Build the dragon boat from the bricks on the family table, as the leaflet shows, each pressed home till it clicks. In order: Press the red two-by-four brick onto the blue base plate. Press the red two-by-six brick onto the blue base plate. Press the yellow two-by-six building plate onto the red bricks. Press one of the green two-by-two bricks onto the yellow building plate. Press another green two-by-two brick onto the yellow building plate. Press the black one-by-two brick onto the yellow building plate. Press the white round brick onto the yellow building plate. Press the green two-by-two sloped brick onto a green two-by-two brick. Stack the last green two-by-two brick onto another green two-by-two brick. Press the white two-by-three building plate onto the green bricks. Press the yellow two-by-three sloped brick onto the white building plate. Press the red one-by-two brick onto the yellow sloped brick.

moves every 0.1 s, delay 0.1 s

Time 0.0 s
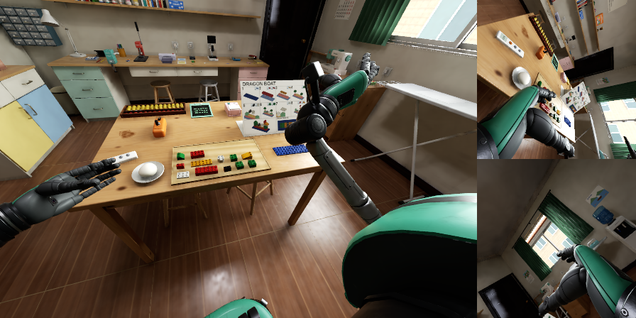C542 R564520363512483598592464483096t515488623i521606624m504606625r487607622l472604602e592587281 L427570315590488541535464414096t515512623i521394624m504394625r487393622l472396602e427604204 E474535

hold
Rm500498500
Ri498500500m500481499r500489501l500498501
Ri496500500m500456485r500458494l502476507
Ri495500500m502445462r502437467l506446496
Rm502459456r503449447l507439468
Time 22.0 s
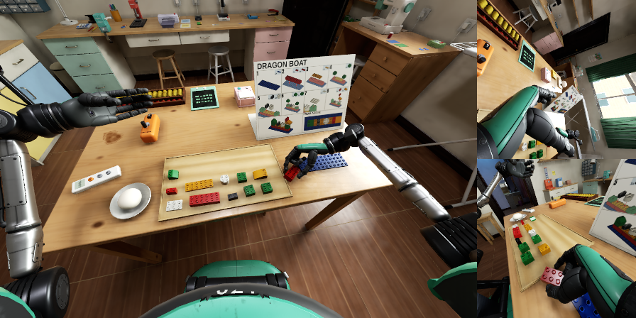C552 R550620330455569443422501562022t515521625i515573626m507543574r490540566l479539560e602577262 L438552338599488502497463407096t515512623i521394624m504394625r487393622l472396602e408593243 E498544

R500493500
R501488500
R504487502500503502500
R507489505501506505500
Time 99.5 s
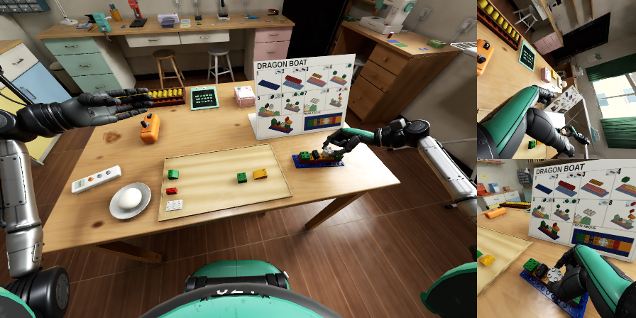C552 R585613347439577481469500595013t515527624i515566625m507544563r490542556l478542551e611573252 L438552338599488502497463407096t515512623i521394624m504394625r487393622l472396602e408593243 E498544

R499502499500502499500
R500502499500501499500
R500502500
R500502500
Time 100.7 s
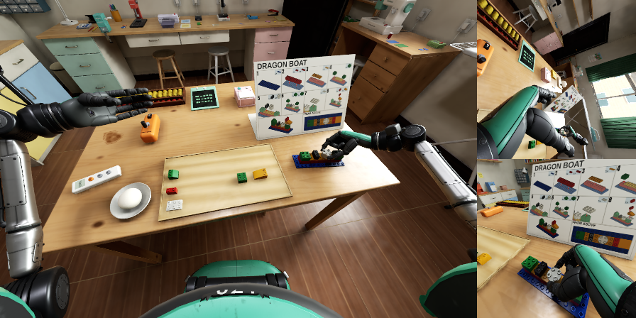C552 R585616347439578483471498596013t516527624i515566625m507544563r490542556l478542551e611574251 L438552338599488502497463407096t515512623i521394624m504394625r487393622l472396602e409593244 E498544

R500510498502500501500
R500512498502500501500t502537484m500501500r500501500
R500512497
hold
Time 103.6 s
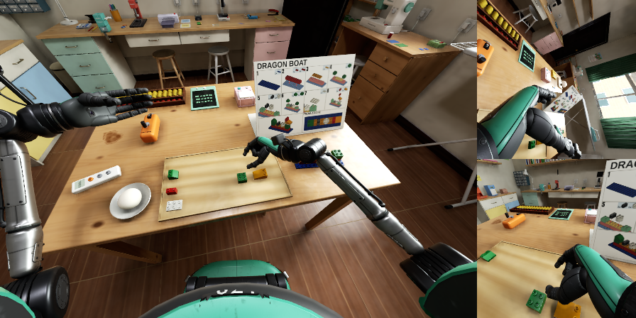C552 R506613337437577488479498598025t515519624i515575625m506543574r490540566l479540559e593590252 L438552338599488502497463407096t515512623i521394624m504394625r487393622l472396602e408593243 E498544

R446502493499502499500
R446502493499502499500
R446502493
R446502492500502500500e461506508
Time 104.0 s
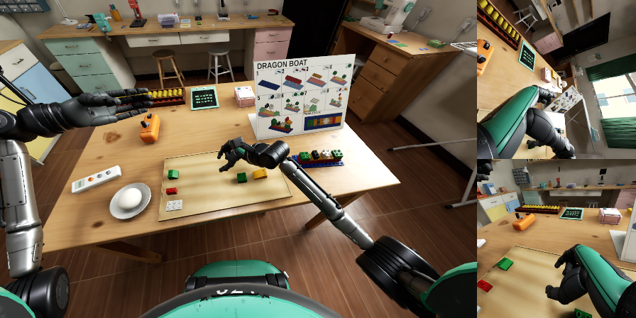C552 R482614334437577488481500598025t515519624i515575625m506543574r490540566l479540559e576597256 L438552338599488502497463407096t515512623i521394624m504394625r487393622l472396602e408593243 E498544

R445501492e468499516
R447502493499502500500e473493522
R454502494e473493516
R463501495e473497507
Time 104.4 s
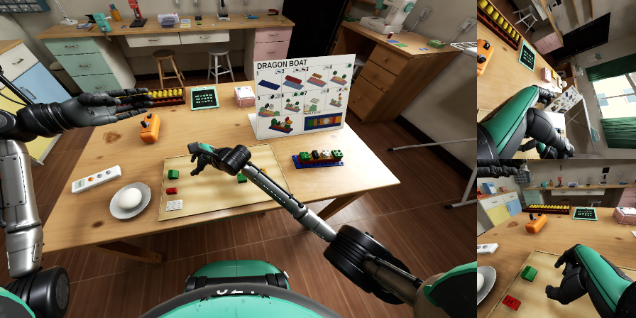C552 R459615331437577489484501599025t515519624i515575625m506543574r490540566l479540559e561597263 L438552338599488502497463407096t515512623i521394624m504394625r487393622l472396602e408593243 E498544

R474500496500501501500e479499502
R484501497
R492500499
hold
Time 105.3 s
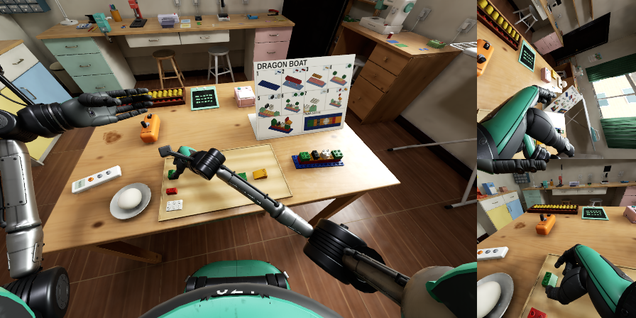C552 R445615329437577490485501599025t515519624i515575625m506543574r490540566l479540559e551596265 L438552338599488502497463407096t515512623i521394624m504394625r487393622l472396602e408593243 E498544

R489509497
R491512498501500500500
R495513499
R498511500t500503500i500497500
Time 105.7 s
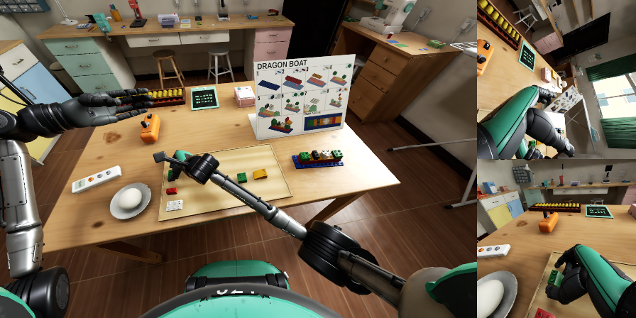C552 R441619328437577490485500599025t515519624i515575625m506543574r490540566l479540559e548596264 L438552338599488502497463407096t515512623i521394624m504394625r487393622l472396602e409593243 E498544

R500508500t500505500i500495500
R500505500t500505500i500495500
Rt500505500i500495500
Rt500504500i500495500
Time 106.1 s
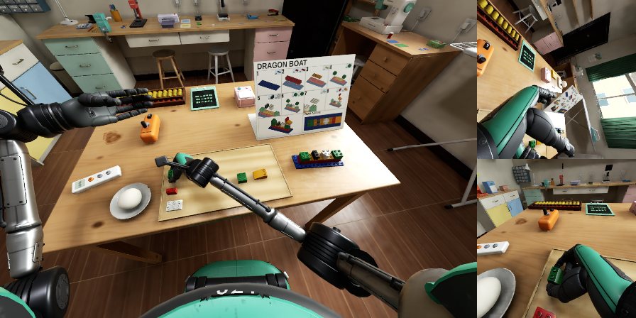C552 R441623328437577490485500599019t515523624i515571625m506543574r490540566l479540559e547596263 L438552338599488502497463407096t515512623i521394624m504394625r487393622l472396602e408593243 E498544

Rt500504500i500495500
Rt500507498i501493498
Rt501522493i503479493m500500497r500500498l500500498
Rt503535486i505467485r500500497
R501498500m500500497l501500497
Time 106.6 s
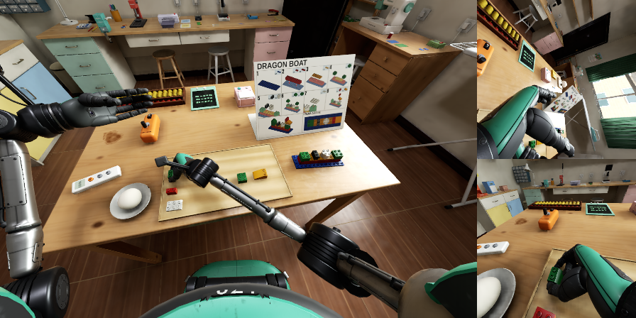C552 R441623328437577490485500599015t515526624i516567625m506543574r490540565l479540559e547596263 L438552338599488502497463407096t515512623i521394624m504394625r487393622l472396602e408593243 E498544

R502492500t503525492i503475491m500500497r500500497
R505486500t503516496i500483495m500500497r500500497l501501498
R515483502i500484495m500500497l500500498
R528483504m500500497r500500497l500500498
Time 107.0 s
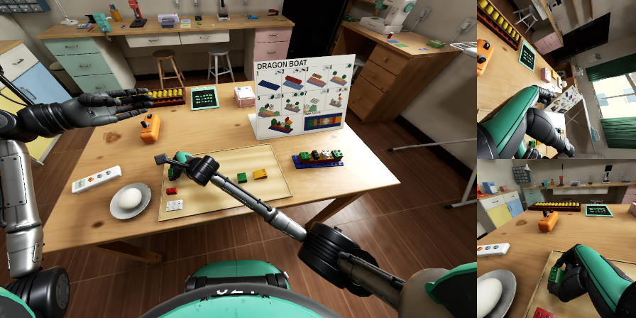C552 R442620328437577490485500599014t515527624i516567625m506544569r490540562l479540556e548596263 L438552338599488502497463407096t515512623i521394624m504394625r487393622l472396602e409593243 E498544

R541487506
R550491507500501500500t502521493i503480493m500500497r500501497l500501498e544497503
R553494507t502525492i503476492m500500497l500501498e549494502
R554495508499501500500t503528490i504473490r500501498l500501498e546493497
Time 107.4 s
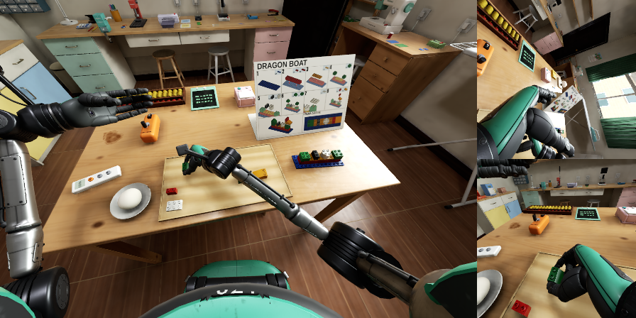C552 R458614331437577491486500599014t516526624i516567625m506544566r490540559l479540553e562596264 L438552338599488502497463407096t515512623i521394624m504394625r487393622l472396602e409593243 E498544

R554496508t503532487i505470487m500501498r500501499e544491493
R553496507500501500500t504535485i507467485r500501499l500501499e543489492
R553496507t504536484i506465483m500501499r500501499
R554496508r500501499
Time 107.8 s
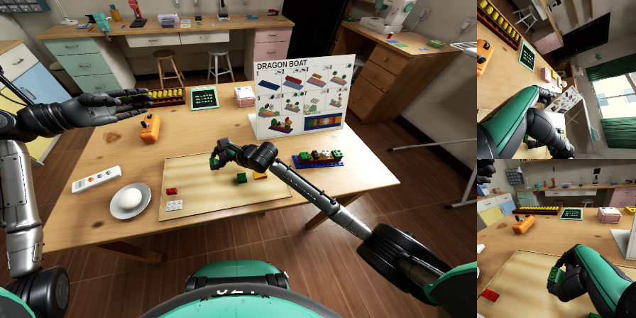C552 R479612334436577492487500599014t516527624i516567625m506544563r490541557l478541551e581592261 L438552338599488502497463407096t515512623i521394624m504394625r487393622l472396602e408593243 E498544

R554496508500501500500r499501499
R554497507t503529489i505471488r499501499
R553496507t502521493i503478492m500501499l500500499
R553496508499501500500t501515495i503484495r500501499
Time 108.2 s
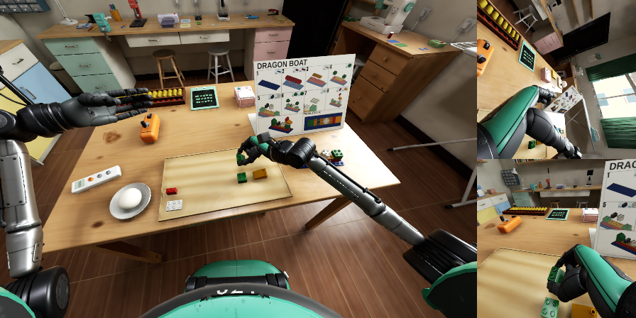C552 R505610337436577493489500599014t516527624i515567625m506545563r490543556l478542551e598584256 L438552338599488502497463407096t515512623i521394624m504394625r487393622l472396602e408593243 E498544

R554496508
R554496508500501500500
R554496508500501500500
R553496507500501500500
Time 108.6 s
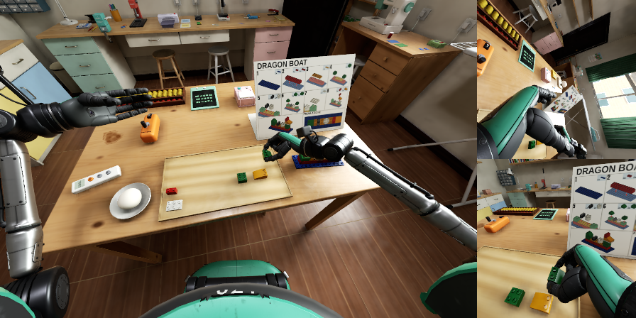C552 R529609340436577494490500600015t516526624i515567625m506546562r490543555l478542550e612573250 L438552338599488502497463407096t515512623i521394624m504394625r487393622l472396602e408593243 E498544

R553496508
R552497507500501500500
R545499506
R535502505
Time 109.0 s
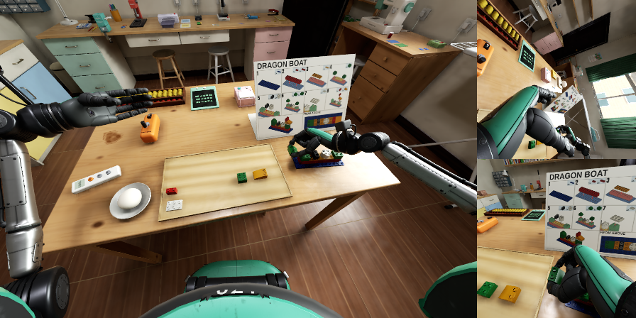C552 R552607344436577495492500600015t516526624i515567625m506546562r490543555l478542550e620562245 L438552338599488502497463407096t515512623i521394624m504394625r487393622l472396602e408593243 E498544

R523505503
R513506502
R506506501
R501504500
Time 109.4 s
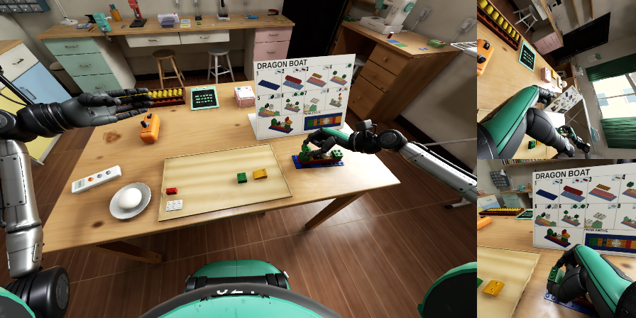C552 R563609345436577495492500600015t516526624i515567625m506546562r490543555l478542550e621561243 L438552338599488502497463407096t515512623i521394624m504394625r487393622l472396602e408593243 E498544

hold
hold
hold
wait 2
Rt500516496m500499501r500500501l501500501
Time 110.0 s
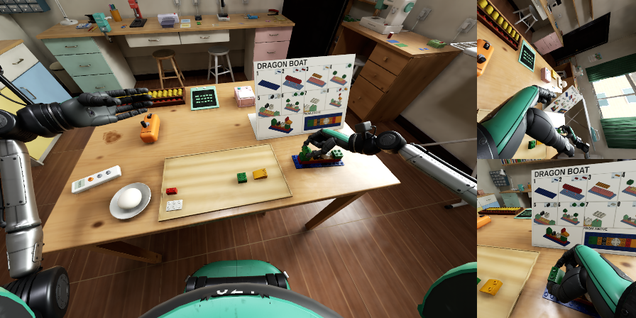C552 R564610345436577495492500600015t516526624i515567625m506546562r490543555l478542550e620562243 L438552338599488502497463407096t515512623i521394624m504394625r487393622l472396602e408593243 E498544

R500500500500501500500
hold
hold
hold
hold
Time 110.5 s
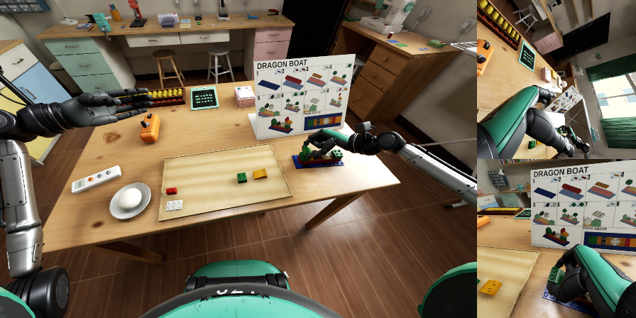C552 R564610345436577496493500600015t515526624i515567625m506545563r490543556l478542551e620562243 L438552338599488502497463407096t515512623i521394624m504394625r487393622l472396602e408593243 E498544

R499501499
R499503499501500500500
R499503499
R500502500
R500502500
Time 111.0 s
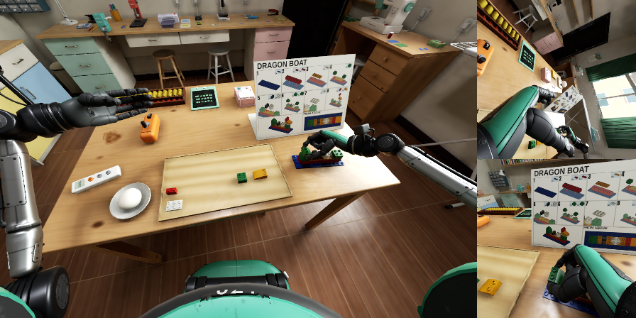C552 R563611345436577496493499600015t515526624i515567625m506545563r490543556l478542551e620562243 L438552338599488502497463407096t515512623i521394624m504394625r487393622l472396602e408593243 E498544

R500502500
R500502500
R500503500
R500504500
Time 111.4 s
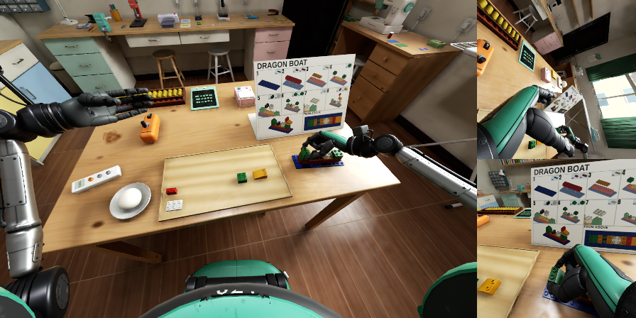C552 R563612345436577496493499600015t515526624i515567625m506545563r490543556l478542551e620563243 L438552338599488502497463407096t515512623i521394624m504394625r487393622l472396602e408593243 E498544

R500505499
R500506499501500500500t501519495i502483495
R500508498502500500500t501523493i503479493e501499498
R501509498502500500500t502527491i504475491e501499497
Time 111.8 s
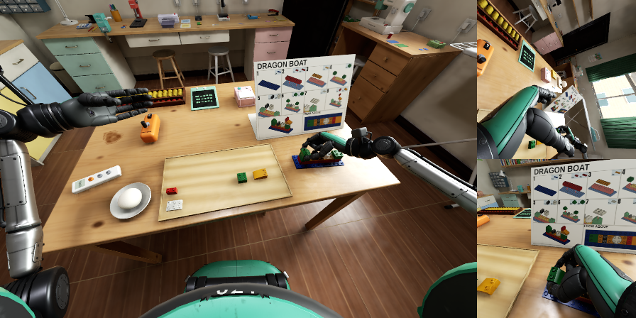C552 R563613345436577497493498600015t516526624i515567625m506545563r490543556l478542551e620563243 L438552338599488502497463407096t515512623i521394624m504394625r487393622l472396602e409593243 E498544

R501510498502500500500t501530489i504472489e499503497
R500512497502500499500t501533487i505468486
R500512497501500499500t501536485i506465484
hold
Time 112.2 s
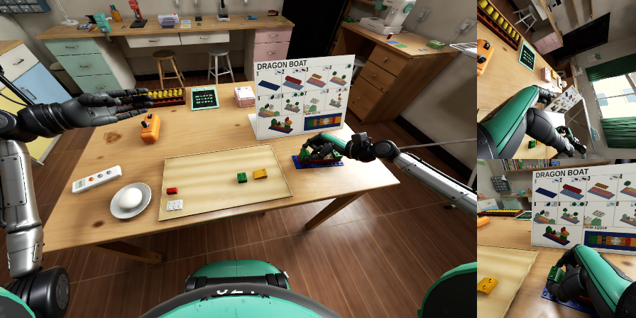C552 R564614345436577501493493599014t518527623i515567625m506545563r490543556l478542551e620563242 L438552339599488502497464407096t515512623i521394624m504394625r487393622l472396602e409593244 E498544

R500511498499500500500t501535485
hold
hold
R499512499495500499500
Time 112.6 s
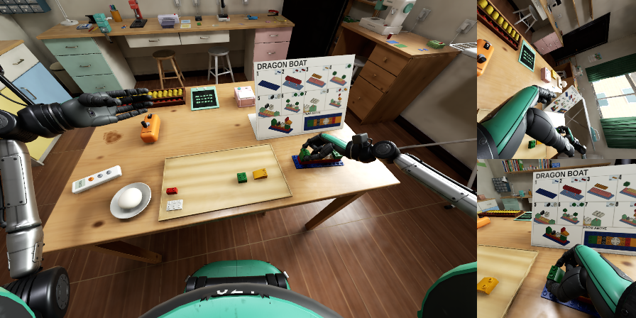C552 R564614345435576501493492599013t519528623i516567625m506545563r490543556l478542551e620564242 L438552339599488502497463407096t515512623i521394624m504394625r487393622l472396602e409593244 E498544

R499513499492500499500
R499513499491500499500
R499514499491500498500
R499514499493500498500
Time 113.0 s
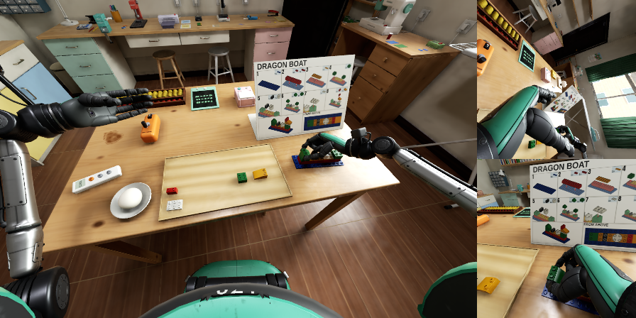C552 R564614346436576495493500600014t519527624i516567625m506545563r490543556l478542551e620564244 L438552339599488502497464407096t515512623i521394624m504394625r487393622l472396602e409593244 E498544

hold
hold
R499507499t500528490i503473490
R499502500t500510498i501490498
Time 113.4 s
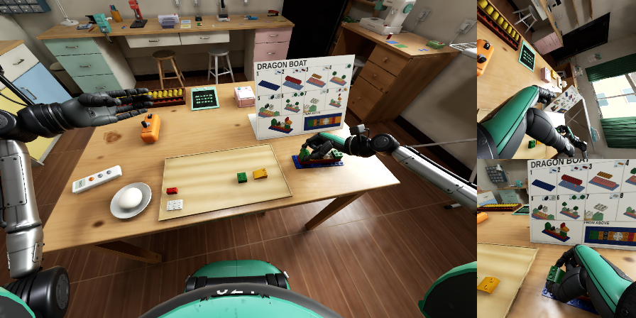C552 R564614346436577493493504600014t518527624i516566624m506545563r490543556l478542551e619564246 L438552339599488502497464407096t515512623i521394624m504394625r487393622l472396602e409593244 E498544

R500501500t501500500i501500500
R500500499t501499500i501501500
R499499499t501499499i501502500
R499497500t501500500i501500500
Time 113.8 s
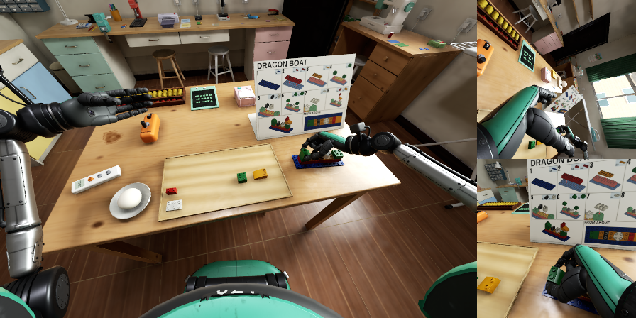C552 R563614345437577491493505600018t518524624i516568625m506545563r490543556l478542551e619563245 L438552338599488502497463407096t515512623i521394624m504394625r487393622l472396602e408593243 E498544

R499492500t501497500i501503500
R497486499t499494500i500507500m500499505r500498503l500498504
R488483495500500499500t498495500i499507500m500499506r500499503l500499503
R478484491501499498500t497498500i498503500m500500506r500498506l501498506
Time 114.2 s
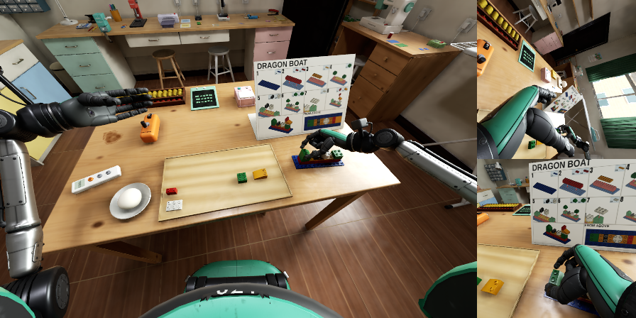C552 R563611345437577491493505600022t518521624i517572625m506544564r490543557l478541552e620561245 L438552338599488502497463407096t515512623i521394624m504394625r487393622l472396602e408593243 E498544

R466491487501498496500m500500506r500499503l500500503
R457498484501498495500m500500505l500500503
R453503483501497494500r500500502l500500502
R453505482501497494500i500500501m500500502
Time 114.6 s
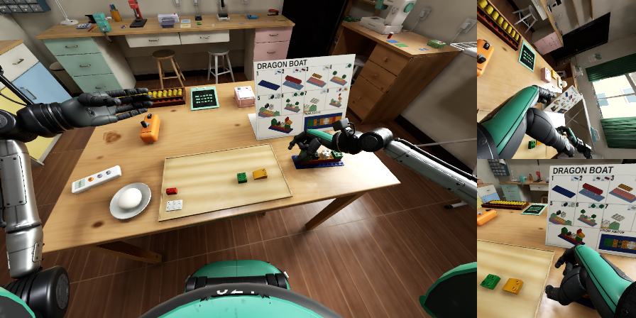C552 R547607339442581491491504599026t515519624i515575625m506544573r490541562l478540557e621560246 L438552338599488502497463407096t515512623i521394624m504394625r487393622l472396602e408593243 E498544

R453505482502498494500r500500502
R454505483502498494500r500500502l501500501
R454505483502497494500r500500502
R455506483502497494500
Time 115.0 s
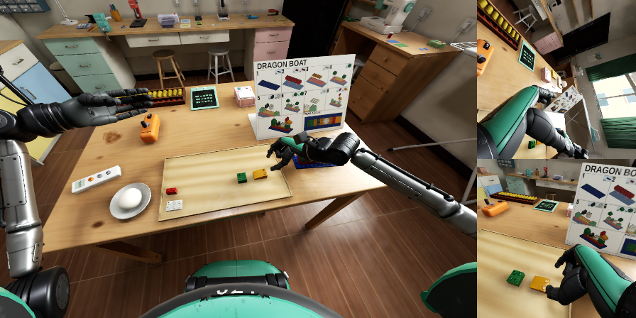C552 R527609332451586491487503599026t515519624i515575626m506544574r490541564l479540559e615569250 L438552338599488502497463407096t515512623i521394624m504394625r487393622l472396602e408593243 E498544

R460507485502498495500r500499501l500499501
R468506488501498496500
R479507492
R489508496500499499500
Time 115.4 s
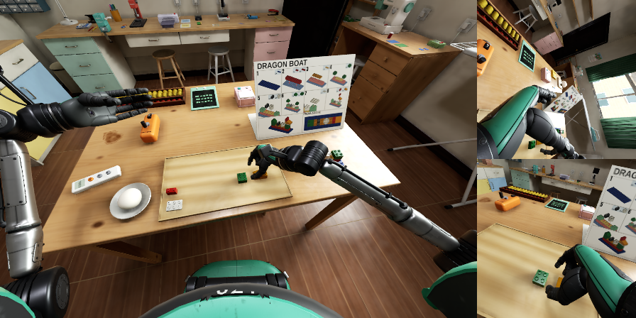C552 R512612326457590491484502599026t515519624i515575626m506544574r490540566l479539560e605579254 L438552338599488502497463407096t515512623i521394624m504394625r487393622l472396602e408593243 E498544

R496505498
hold
hold
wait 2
R495503499501500500500
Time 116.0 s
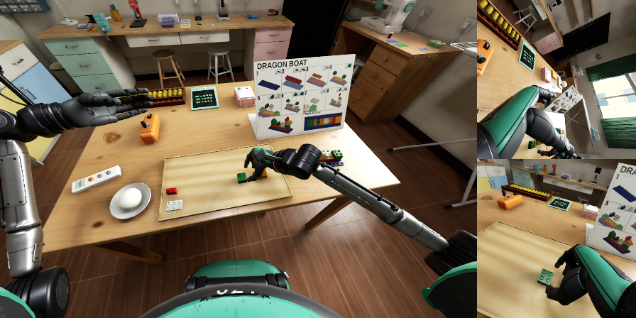C552 R509614325457590491483502599026t515519624i515575626m506544574r490540566l478539560e602581255 L438552338599488502497463407096t515512623i521394624m504394625r487393622l472396602e408593243 E498544

R489506498
R488510498501500500500
R491513499502500501500
R495513499
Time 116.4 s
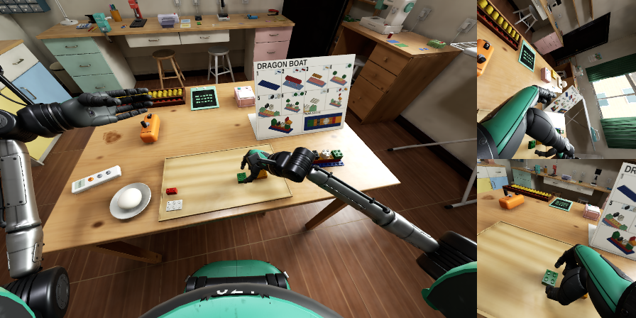C552 R506617325457590492483501599026t515519624i515575626m506544574r490540566l478539560e600584255 L438552338599488502497463407096t515512623i521394624m504394625r487393622l472396602e408593243 E498544

R498511499t499502501i500495500
R499508500t499504501i500493500
R499505500t500504500
R500503500t500506500i500493500
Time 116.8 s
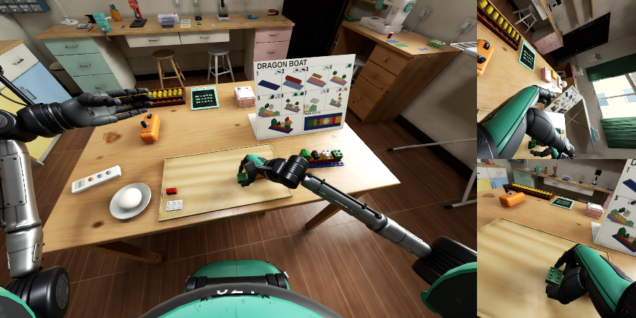C552 R504622324457590493483500599022t515520625i515571626m506544574r490540566l478539560e598586253 L438552338599488502497463407096t515512623i521394624m504394625r487393622l472396602e408593243 E498544

Rt500505500i500493500
Rt500500499i500497500
Rt501514496i502484495m500500499r500501499l500500499
Rt503529490i505471488m500500497r500500497l501500497
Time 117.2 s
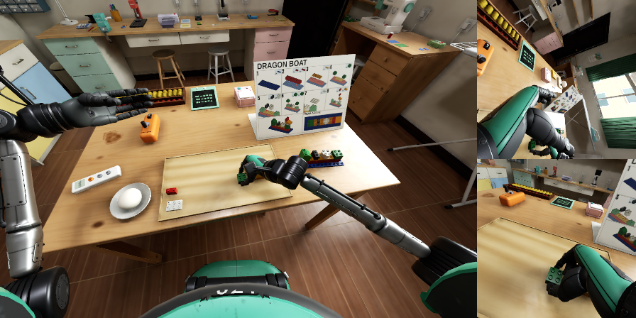C552 R504622324456590493483499599017t515523625i515567626m506544574r490540566l478539560e598586253 L438552338599488502497463407096t515512623i521394624m504394625r487393622l472396602e408593243 E498544

Rt504539484i507463481
R500498500i507465482m500500497r500500497l501501497
R500492500t504540484i507464482m500500497r500500497l501501497
R502485500t505539484m500500497e504494506
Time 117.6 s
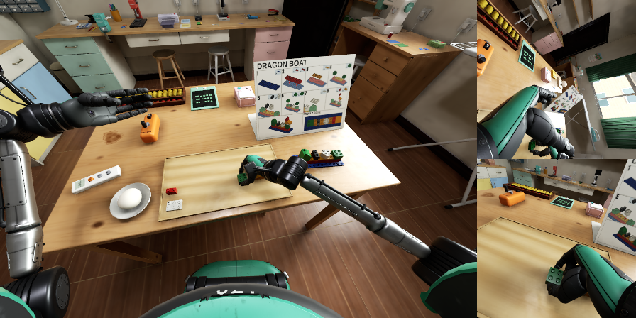C552 R504622324457590493483500599015t515525624i516564625m507544571r490540563l479539557e598586253 L438552338599488502497463407096t515512623i521394624m504394625r487393622l472396602e408593243 E498544

R509479502m500500497r500500497l500500498
R519476505
R532478508500501500500t505539483m500500497r500501497l500500498
R542483510500502500500
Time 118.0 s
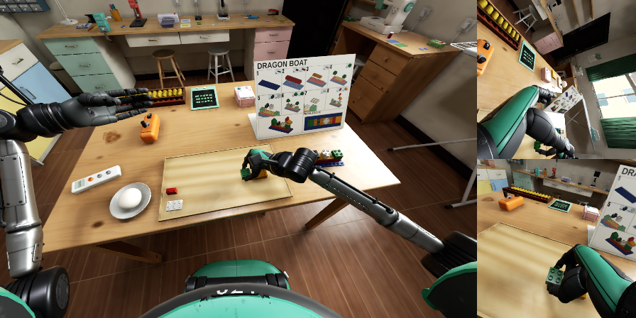C552 R507615325457590493483499599015t515525624i516564625m507544568r490540560l479540554e603581255 L438552338599488502497463407096t515512623i521394624m504394625r487393622l472396602e409593243 E498544

R547488511m500500497l500501498
R548490512499501500500
R548491513500502500500t505538484m500501498r499501499
R548492513500502500500
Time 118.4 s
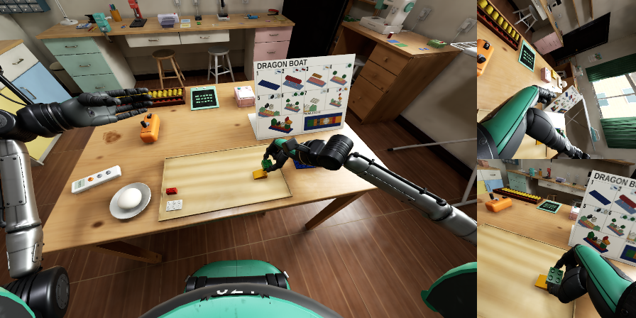C552 R528608330457590494486500599014t515525624i516565625m507544564r490541557l478540552e614569250 L438552338599488502497463407096t515512623i521394624m504394625r487393622l472396602e408593243 E498544

R548492512r500501499l500501499
R549491513500501500500
R549491513500502500500
R548492512t506539484r500501499
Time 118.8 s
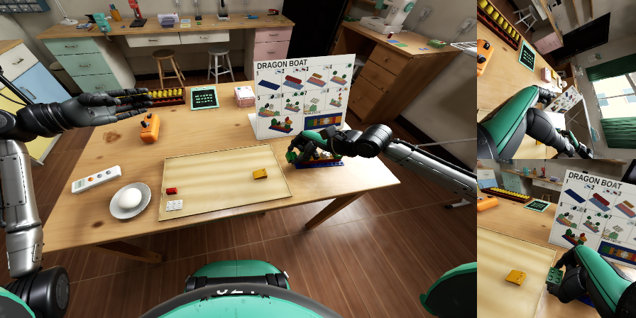C552 R546605335456590495488500599015t515525624i515565625m507545563r490542556l478541551e623555245 L438552338599488502497463407096t515512623i521394624m504394625r487393622l472396602e408593243 E498544

R548492512500501500500
R548492512500502500500
R548491512
R548493512500502500500
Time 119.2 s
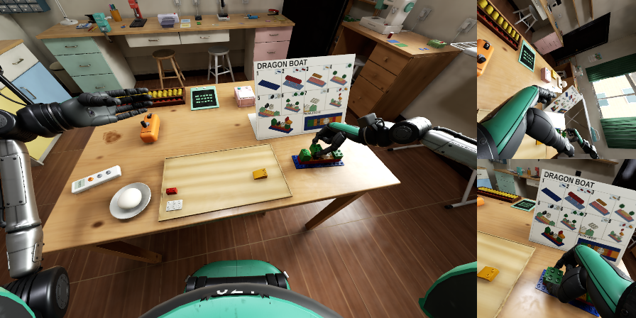C552 R570601341456590496491499600015t516525624i515565625m507545563r490543556l478542551e626544242 L438552338599488502497463407096t515512623i521394624m504394625r487393622l472396602e408593243 E498544

R548497512
R545504511500501499500
R533513509500501499500
R519521505
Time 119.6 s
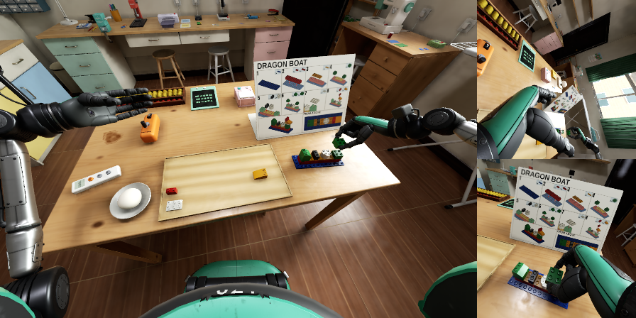C552 R591600346456590497493499600015t516525624i515565625m507545563r490543556l478542551e627542241 L438552338599488502497463407096t515512623i521394624m504394625r487393622l472396602e408593243 E498544

R508520502
R502515500500500500500
R500509500
R500504500
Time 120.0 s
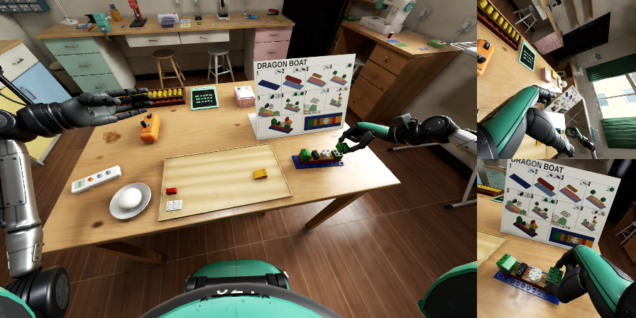C552 R596608347456590497493499600015t516525624i515565625m507545563r490543556l478542551e625549242 L438552338599488502497463407096t515512623i521394624m504394625r487393622l472396602e408593243 E498544

R500501500
R500500500
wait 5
R500500500
R500502501
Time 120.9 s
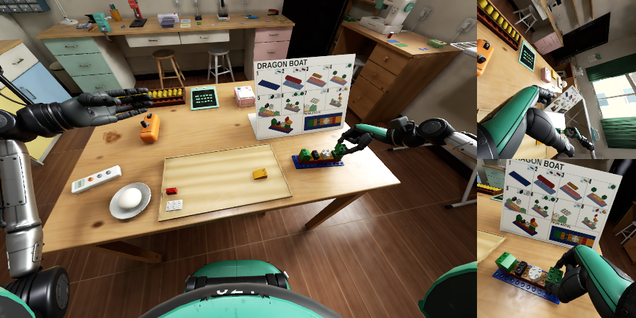C552 R596609348456590497493499600015t516525624i515565625m507545563r490543556l478542551e625549243 L438552338599488502497463407096t515512623i521394624m504394625r487393622l472396602e408593243 E498544

R500504501
R500505501500500501500
R500504500
R500503500
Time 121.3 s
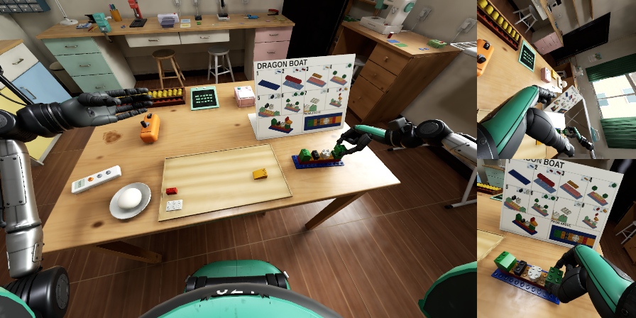C552 R596611348456590497493499600015t516525624i515565625m507545563r490543556l478542551e624551243 L438552338599488502497463407096t515512623i521394624m504394625r487393622l472396602e408593243 E498544

hold
R500501500
R500502500
R500504500e500498501
